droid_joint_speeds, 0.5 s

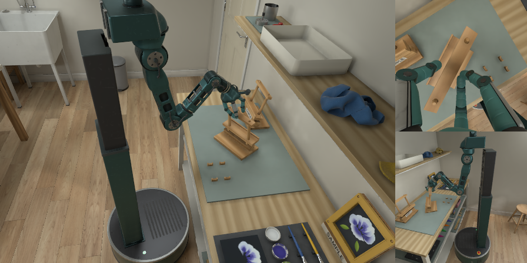R joints 0 7 133 -2 -85 156, 480 -47 241, 27 -30 -92, -94 -30 -18, 26, tips 0 -52 153, 5 3 154, -5 3 153. Torso joints 763. Base. Camera -144 -913 1035, 33 68 -66, 92 -39 6

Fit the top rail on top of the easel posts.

[0.01, 0.07, 0.11, 0.01, -0.18, -0.02, 0.65, 0.000, 0.000, 0.000, 0.000, 0.000, 0.000, 0.000, 0.000, 0.000, 0.000, 0.000, 0.000, 0.000]
